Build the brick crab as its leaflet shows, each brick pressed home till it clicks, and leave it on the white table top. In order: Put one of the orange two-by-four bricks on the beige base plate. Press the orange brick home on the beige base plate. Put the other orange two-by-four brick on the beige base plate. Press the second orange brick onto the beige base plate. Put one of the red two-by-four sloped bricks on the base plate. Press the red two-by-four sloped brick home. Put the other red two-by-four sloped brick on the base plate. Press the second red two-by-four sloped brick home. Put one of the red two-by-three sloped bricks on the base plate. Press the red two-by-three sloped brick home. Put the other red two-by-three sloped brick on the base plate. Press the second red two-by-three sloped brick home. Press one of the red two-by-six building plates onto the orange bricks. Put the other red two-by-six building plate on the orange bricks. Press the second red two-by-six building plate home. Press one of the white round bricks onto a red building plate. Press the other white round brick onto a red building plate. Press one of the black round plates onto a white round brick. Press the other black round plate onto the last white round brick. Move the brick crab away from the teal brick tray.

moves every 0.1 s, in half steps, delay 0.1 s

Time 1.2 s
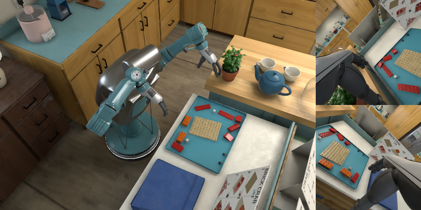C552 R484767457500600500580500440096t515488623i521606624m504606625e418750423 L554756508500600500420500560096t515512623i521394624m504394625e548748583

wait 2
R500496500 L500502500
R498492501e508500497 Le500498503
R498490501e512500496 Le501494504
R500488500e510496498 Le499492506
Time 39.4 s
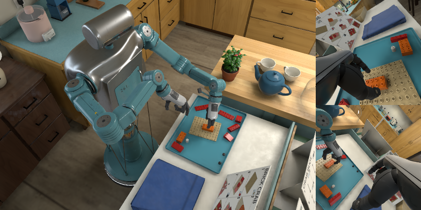C552 R510751437496600501594504466054t515500624i515594625m506543574e447706386 L552810461484599504513498599029t515484624i515423625m507457574e521768536

R528596551501490502500 L485506503498542504500
R530594550500488500500 L494518502500522503500
R529594548502488499500 L496522501501508502500
R527594549502490499500
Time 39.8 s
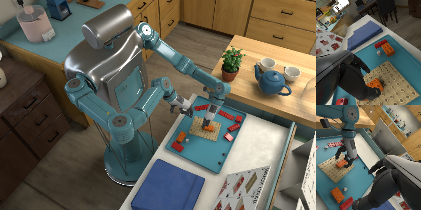C552 R516771448495600501596505474054t515500624i515594625m506543574e456717393 L549812462482598507537500593029t515484624i515423625m507457574e523766532

R528594551501490502500 L500502500500500500500
R530594550501488502500
R531594547500488500500
R529594545500490500500
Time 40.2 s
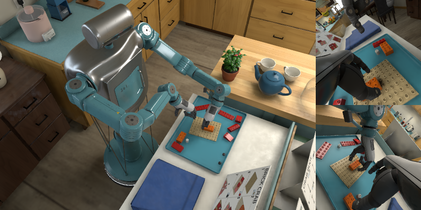C552 R522792459493600501598507482054t515500624i515594625m506543574e462729404 L549813462482598507538500593029t515484624i515423625m507457574e523766532

R531592537502492499500
R532586521e503568542
R529574506e491574533
R523554498e487562526
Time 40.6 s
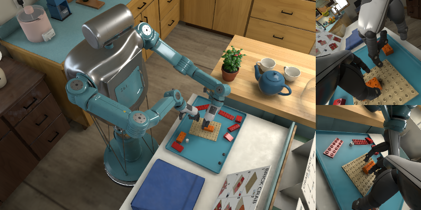C552 R529811466493600501599507487054t515500624i516594625m506543574e464742413 L549813462482598507538500593029t515484624i515423625m507457574e523766532

R517534496e489540515 L500500500
R508516497500498500500e493520507
hold
hold
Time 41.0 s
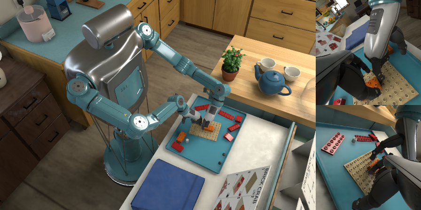C552 R532817466493600501599507488054t515500624i516594625m506543574e462748416 L549813462482598507538500593029t515484624i515423625m507457574e523766532

hold
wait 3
L502500499
hold
hold
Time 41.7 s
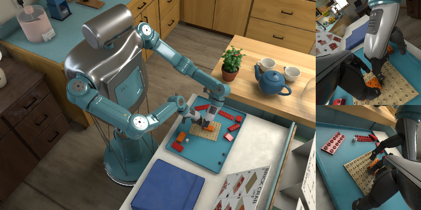C552 R532817466493600501599507488054t515500624i516594625m506543574e462748416 L549813461482598507538500593029t515484624i515423625m507457574e523766531

hold
R500508500 L500510500
R502516499e495518506 L500520500
R503518500e491524509 L500524500
R500516500e490522507 L500522500
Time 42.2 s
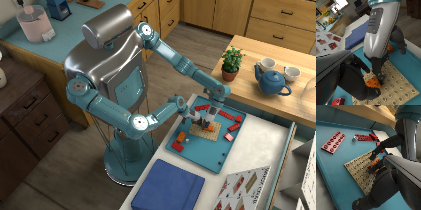C552 R532819465493600501599508488054t515500624i516594625m506543574e461751417 L549815461482598507538500593029t515484624i515423625m507457574e522766531

R498514501e492520506 L500520500
R499516498e491520504 L500518500
R498520497e489520505 L500512500
R495524496e490520507
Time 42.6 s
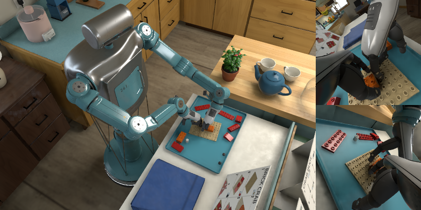C552 R532820466494600501599506488053t515500624i515593625m506543574e459754417 L549819461482598507538500593029t515484624i515423625m507457574e522767530

Ri500502500
R495522496499502506500i501502501
R497522495i501502501
hold
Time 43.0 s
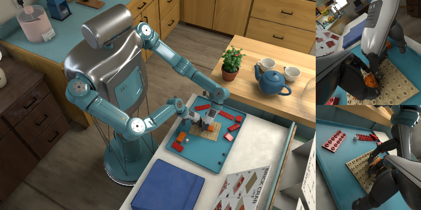C552 R532821466497600501599503487053t515500624i514593625m506543574e458756417 L549819461482598507538500593029t515484624i515423625m507457574e522767530

Ri501503500
Ri502504500
L504502499
L506502498
Ri502505499
hold
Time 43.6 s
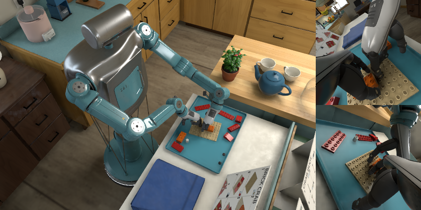C552 R532821466497600501599503487053t515500624i515593626m506543574e458756417 L549819461482598507538500593029t515484624i515423625m507457574e522767530

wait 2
Ri502505499 Lt500495500i500504500
hold
Ri502506499 Lt500495500i500505500
Ri502506500 Lt500496500i500504500
